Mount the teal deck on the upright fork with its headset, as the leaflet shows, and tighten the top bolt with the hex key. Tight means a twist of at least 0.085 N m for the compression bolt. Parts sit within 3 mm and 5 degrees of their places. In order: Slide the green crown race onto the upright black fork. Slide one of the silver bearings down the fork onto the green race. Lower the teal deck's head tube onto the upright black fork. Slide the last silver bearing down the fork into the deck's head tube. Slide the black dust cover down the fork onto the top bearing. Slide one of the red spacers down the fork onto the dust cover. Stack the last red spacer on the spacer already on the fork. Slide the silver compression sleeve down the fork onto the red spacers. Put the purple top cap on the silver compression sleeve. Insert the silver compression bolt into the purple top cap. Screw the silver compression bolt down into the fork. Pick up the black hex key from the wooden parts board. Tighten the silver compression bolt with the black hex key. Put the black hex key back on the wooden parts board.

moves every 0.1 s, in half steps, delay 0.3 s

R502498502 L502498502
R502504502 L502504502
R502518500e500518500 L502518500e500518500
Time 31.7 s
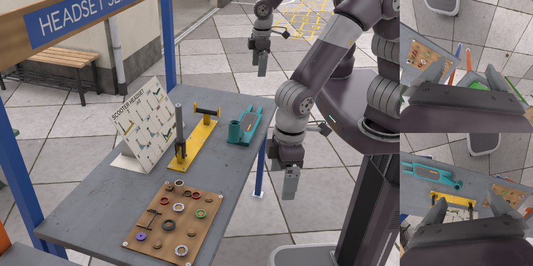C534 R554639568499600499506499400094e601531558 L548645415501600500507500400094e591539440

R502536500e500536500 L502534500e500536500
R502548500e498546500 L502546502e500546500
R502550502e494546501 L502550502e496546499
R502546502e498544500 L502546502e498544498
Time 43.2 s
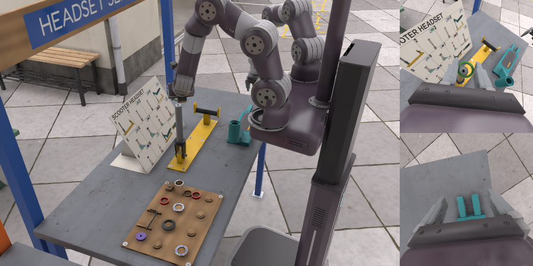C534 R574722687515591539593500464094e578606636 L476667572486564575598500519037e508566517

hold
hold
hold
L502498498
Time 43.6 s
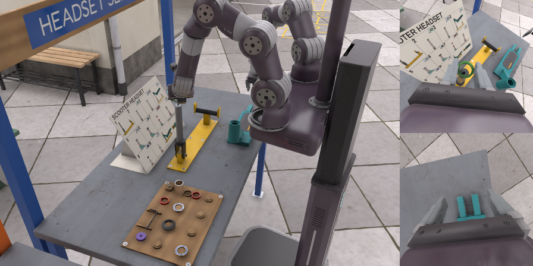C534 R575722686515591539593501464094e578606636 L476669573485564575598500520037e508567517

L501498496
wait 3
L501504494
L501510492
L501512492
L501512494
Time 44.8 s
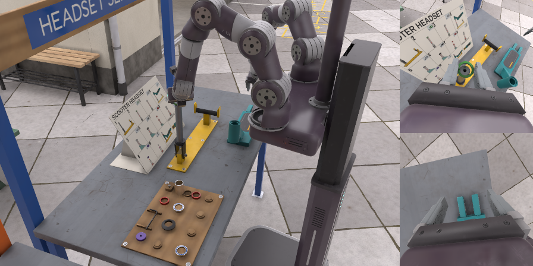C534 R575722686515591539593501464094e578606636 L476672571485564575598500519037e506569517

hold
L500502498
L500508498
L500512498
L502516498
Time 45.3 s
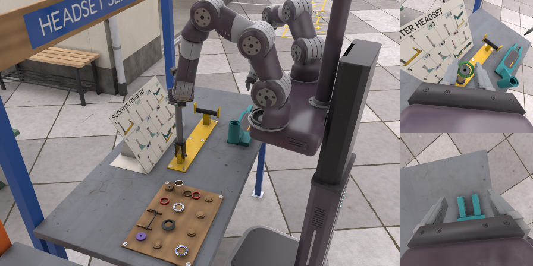C534 R575722686515591539593501464094e578606636 L476672571485564575598500519037e505570517

L502530498
L502546498
L500566498
L500582498
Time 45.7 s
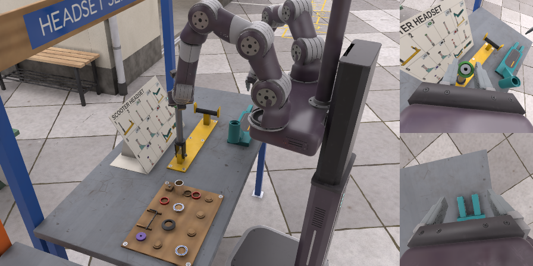C534 R575722686515591539593501464094e578606636 L476677571485564575598500519037e503573518

L500590498
L502590498
L501592496
Re500500498 L501588496e470584517
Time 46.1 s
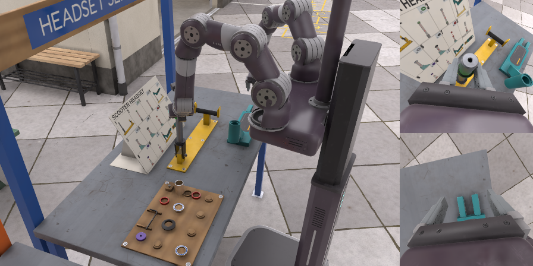C534 R575722686515591539593501464094e578606636 L476693572485564576598500519038e495588522

L501574496
L500556498
L502536498
L502520498498500502517
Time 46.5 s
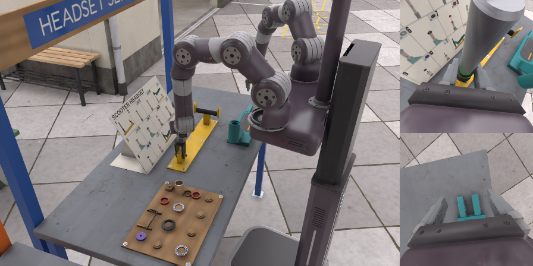C534 R574722686515591539593501464094e578606636 L476711572486564575598499519037e489605524

L500510498
L500502498
hold
hold
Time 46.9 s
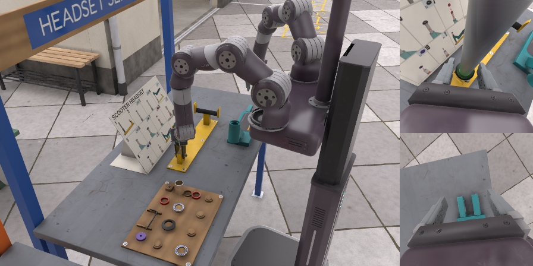C534 R575722686515591539593501464094e578606636 L476717572485564575598500519054e489611525

hold
L506492473
L510486446
L515482417
L517484398
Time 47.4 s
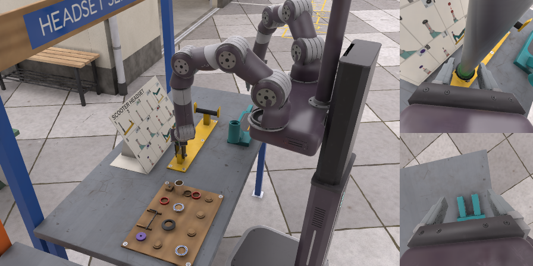C534 R575722687515591539593501464094e578606636 L476716570485565575598500519054e488610524

L513492387498500498500
L506506382496500499503
L500520383496500499500
L496530383496498499500
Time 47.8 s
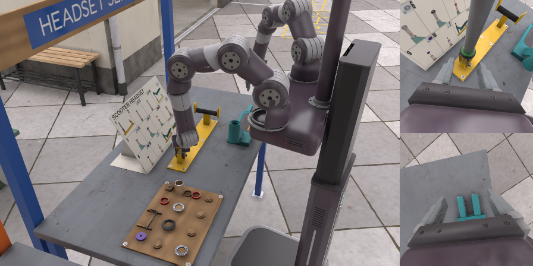C534 R575722686515591539593501464094e578606636 L479713551485565575598500520054e485607507

L492532384
L492532384498496498500
L492532384500494500500
L493532388502492500500
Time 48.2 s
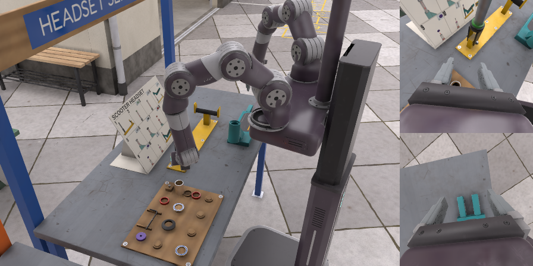C534 R574722686515591539593501464094e578606636 L479718527485566573598500520057e484611483

L493538400502492502500
L493544418502494502500
L496546450
L499542478
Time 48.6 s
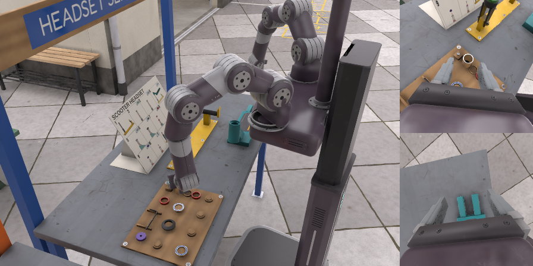C534 R574722686515591539593501464094e578606636 L477725505481565574597500525057e489619461

L501532494
L500520498
hold
L502502500
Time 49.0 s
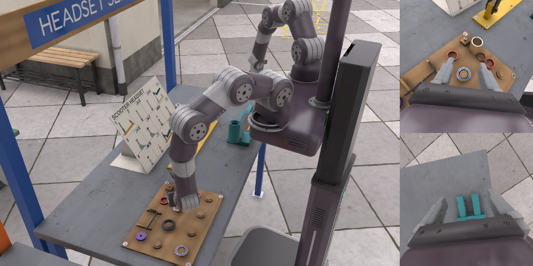C534 R574722686515591539593501464094e578606636 L476734498480564574597500526057e491628456

hold
hold
hold
hold
hold
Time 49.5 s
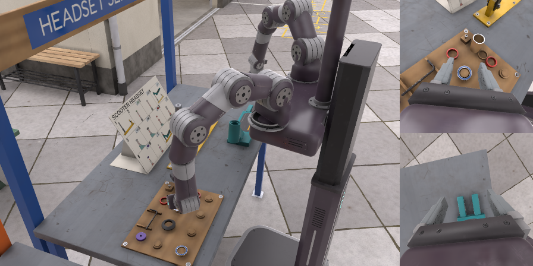C534 R574722686515591539593501464094e578606636 L476735498480564574596500526057e491629456

L502498502
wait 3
L504514499
L506528499
L504534499
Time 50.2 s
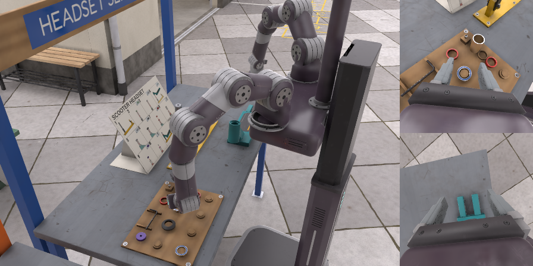C534 R574722686515591539593501464094e578606636 L476735498480564574596500526057e491629456

L502532500
L502524500
L502514498500500500493
L502506498
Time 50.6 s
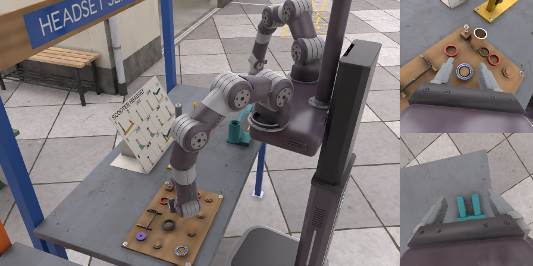C534 R574722686515591539593501464094e578606636 L477742498480564574596500526057e492636457

L502502500
hold
hold
L502498500500498500479
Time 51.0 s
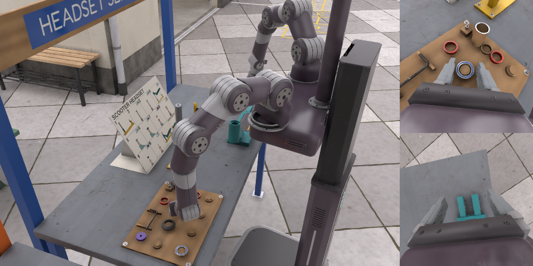C534 R574722686515591539593501464094e578606636 L477744498480564574597500526050e492638457

hold
L502498498500500500500
hold
hold
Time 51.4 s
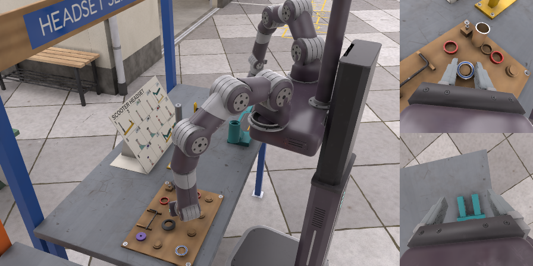C534 R574722686515591539593501464094e578606636 L477744498479564574596500527040e492638457

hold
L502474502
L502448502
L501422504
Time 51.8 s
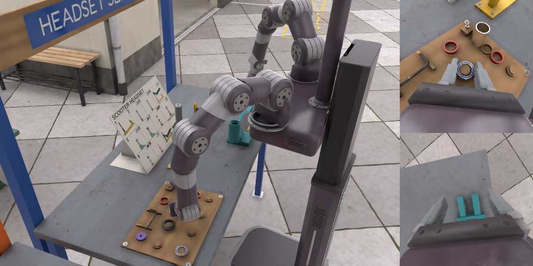C534 R574722686515591539593501464094e578606636 L477744498480564574596500527040e492638457

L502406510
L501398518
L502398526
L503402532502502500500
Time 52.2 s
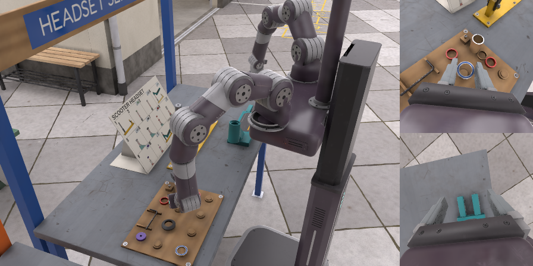C534 R574722686515591539593501464094e578606636 L477730499479565573596500527041e491623457

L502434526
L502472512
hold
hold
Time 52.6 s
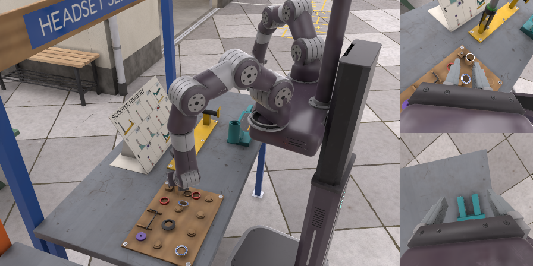C534 R574722686515591539593501464094e578606636 L477712504480565573596500527029e491605462

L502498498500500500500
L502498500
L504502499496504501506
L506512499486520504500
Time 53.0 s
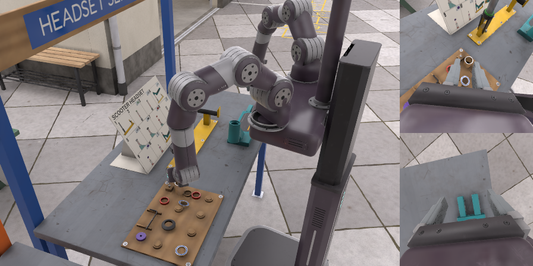C534 R574722686515591539593501464094e578606636 L477711505480565574596500526029e491605463

L510524498475540508507
L516534498467558511500
L519538495465570509507
L519540495466576505500
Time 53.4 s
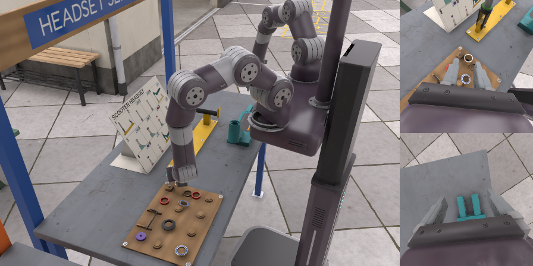C534 R574722686515591539593501464094e578606636 L478714505488571570599504512043e490604466

L517538493472578502507
L517536493481578497500
L517536491487574494500
L513536494491554493500
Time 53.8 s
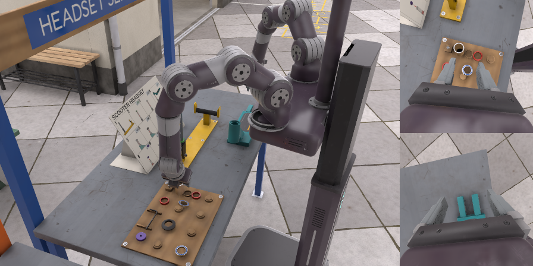C534 R574722686515591539593501464094e578606636 L481723504517585550591506459057e483605477

L510536496495532497500
L508538497498514498500
L504536497500504500503
L502526500
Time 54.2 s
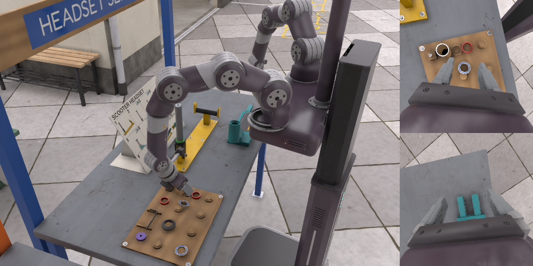C534 R574722686515591539593501464094e578606636 L484730503538586534567499426057e478613485

L502516500
hold
hold
hold
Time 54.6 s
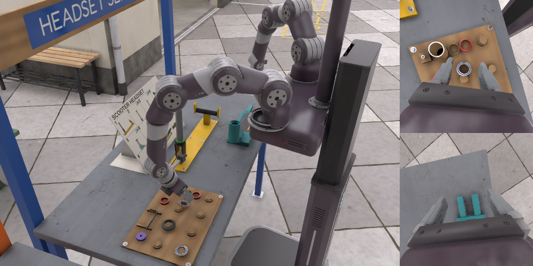C534 R574722686515591539593501464094e578606636 L484736503539586533566499425060e477619485

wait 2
L500514500
L500528500
L500534500
L500532500
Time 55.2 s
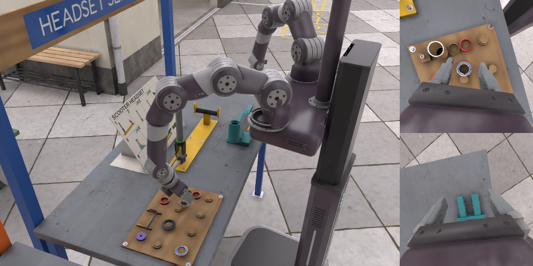C534 R574722686515591539593501464094e578606636 L484737503538586533566499425060e477620485

L500522498
L500512498500500500491
L502504500
L502502500
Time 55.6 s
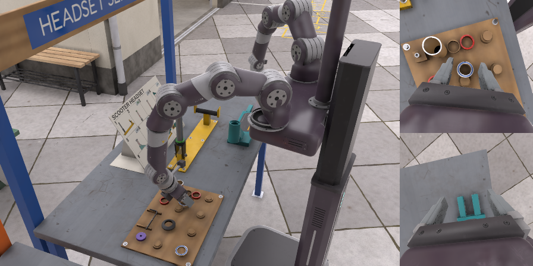C534 R574722686515591539593501464094e578606636 L484744503539586533566499425060e477627485

hold
L500500498500500502479
hold
hold
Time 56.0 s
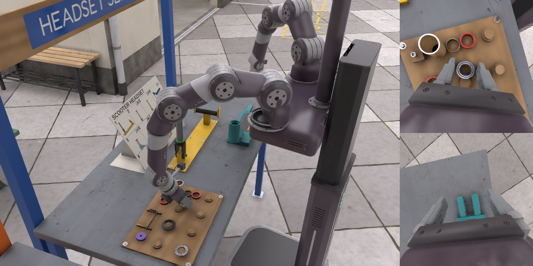C534 R574722686515591539593501464094e578606636 L484745503539586533566499425051e477628485

hold
L502500500
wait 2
L502476500
L502450500
L502424502
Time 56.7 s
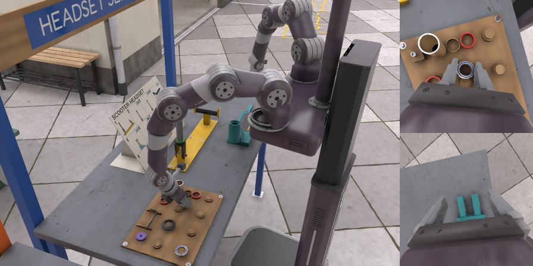C534 R574722686515591539593501464094e578606636 L484745503538586533566499425039e477628485

L503410506500500498500
L502402512
L501402518
L500404526500498500500
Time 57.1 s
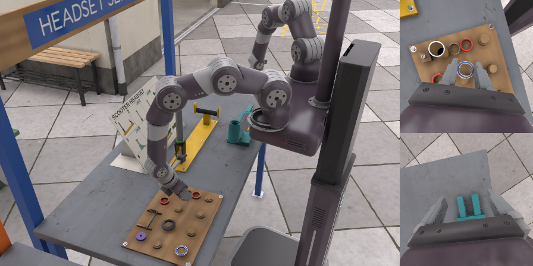C534 R574722686515591539593501464094e578606636 L484732503538587533566499425039e478614486

L499404535498492502500
L495404545495474509500
L492404554494454515500
L492408564501442518500
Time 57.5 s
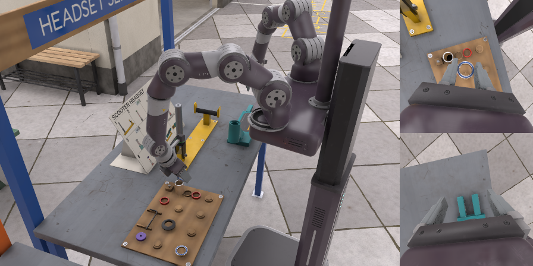C534 R574722686515591539593500464094e578606636 L483712508536588533568499427039e482595490

L491412570508438515500
L488414579518440509500
L487418583525442506500
L487420587533442501500
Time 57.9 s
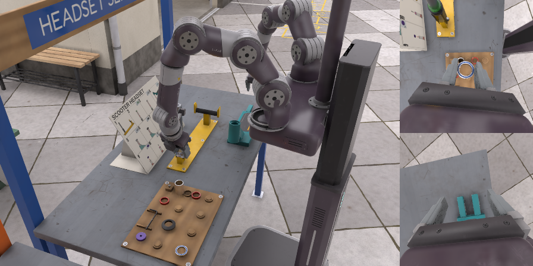C534 R575722686515591539593501464094e578606636 L481693521512591540590508457039e495575497

L489418589538444496500
L492418590545446489500
L492424592548450486500
L492448590541464488500
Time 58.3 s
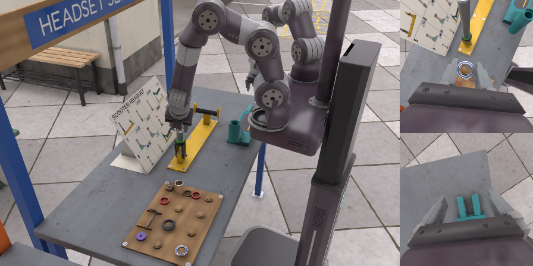C534 R574722686515591539593501464094e578606636 L478677539490581557599513499039e509565502

L493474586527480492500
L494498580514492496500
L497512573
L499516559502498500500
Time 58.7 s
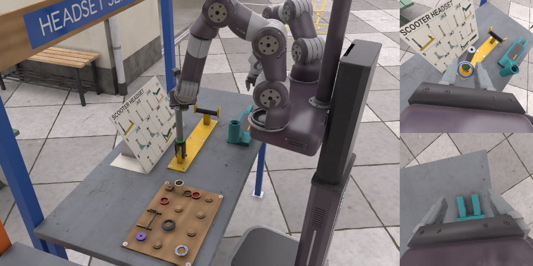C534 R575722686515591539593501464094e578606636 L477666558479566572596502527039e513564508

L501514542
L499512522
L499510508
L500506500
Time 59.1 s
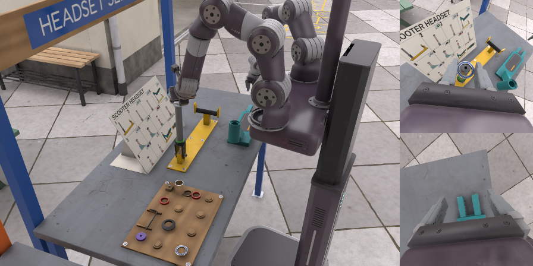C534 R574722686515591539593501464094e578606636 L476669570478565573596500528039e512568516

hold
hold
hold
hold
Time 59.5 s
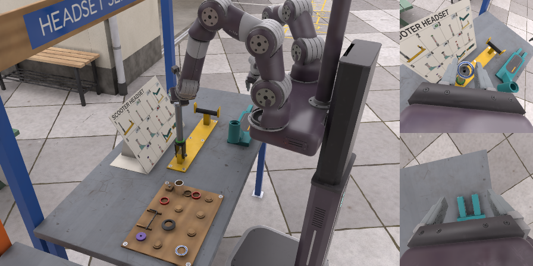C534 R575722686515591539593501464094e578606636 L476671572478564573596500529039e511569517

hold
L499498496
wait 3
L502504498
L502510498
L502516498
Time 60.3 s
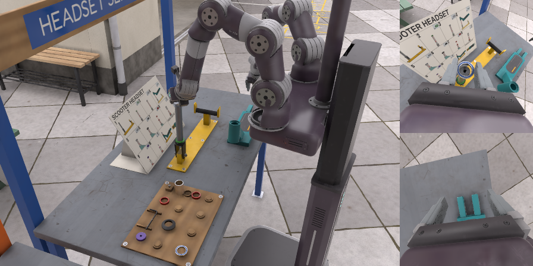C534 R575722686515591539593501464094e578606636 L476671572478564573596500529039e511569517

L502520498e483516509
L501532496e478526512
L502546498e470538515
L500566498
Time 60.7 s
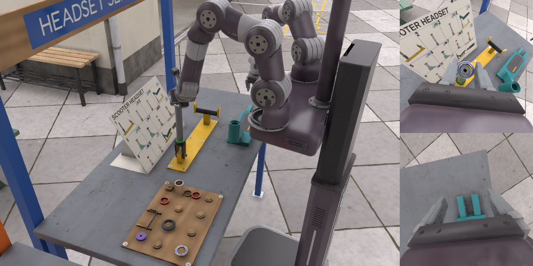C534 R575722686515591539593501464094e578606636 L476674572478564574596500529039e509572518

L500580498
L500590498
L502590498
L502588498
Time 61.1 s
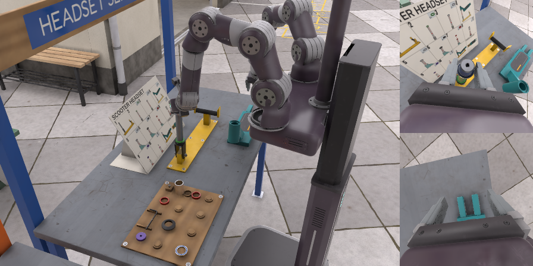C534 R575722686515591539593501464094e578606636 L476687572478564574596500528039e502583521

L501584496
L501570496
L501554496
L502536498
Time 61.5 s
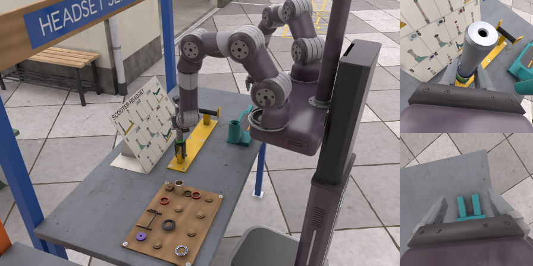C534 R574722686515591539593501464094e578606636 L476706572478564574596500528039e496601524

L502522498
hold
L500500498500500500518
L500498498
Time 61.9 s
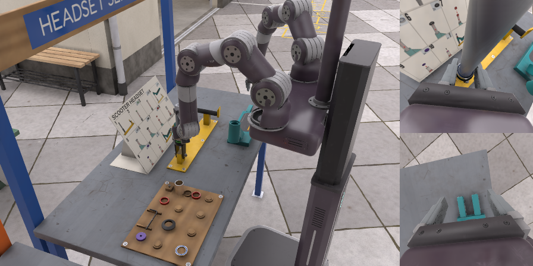C534 R575722686515591539593501464094e578606636 L476715572478564573596500528039e494609525

hold
hold
hold
hold
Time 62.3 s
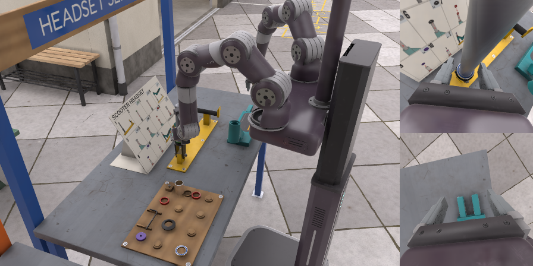C534 R575722686515591539593501464094e578606636 L476716572478564573596500528057e494609525

R502504498 L509492478498498500500
R502512498 L519486455496496499500e510480474
R501520496 L532478430493492497500e526466458
R499524496e498514502 L543472425491490495503e543458451
R500528498e496530503 L562466446487496496500e558450469
R500530498 L578466480487506496503e557448499
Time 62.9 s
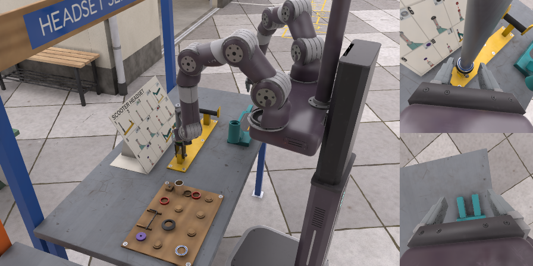C534 R575725686515591539593500464094e578609636 L479713564476567571595500531057e496605520

R500530498 L590468516487520496500e551450529
R500524500 L594468542488530498503e553452540
R500520498 L595470552490536498500e558456546
R500514498 L595470554490536498503
